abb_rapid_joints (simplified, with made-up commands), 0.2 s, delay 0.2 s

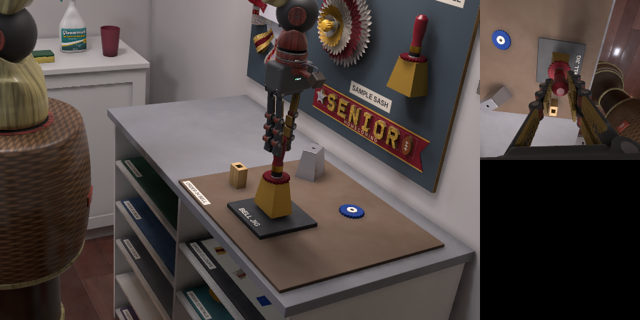R joints 9 16 27 87 0 49 -134, 615 -91 192, 0 0 -100, -82 -58 0, 25. Torso joints 255. Base. Camera 401 -1279 714, 10 90 -43, 99 -7 9
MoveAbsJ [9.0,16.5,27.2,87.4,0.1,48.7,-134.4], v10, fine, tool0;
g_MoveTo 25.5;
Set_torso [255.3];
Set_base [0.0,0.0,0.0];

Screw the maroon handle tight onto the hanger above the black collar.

MoveAbsJ [8.9,16.8,27.2,87.0,-0.2,49.2,-85.4], v10, fine, tool0;
g_MoveTo 0.0;
Set_base [0.1,0.0,0.0];
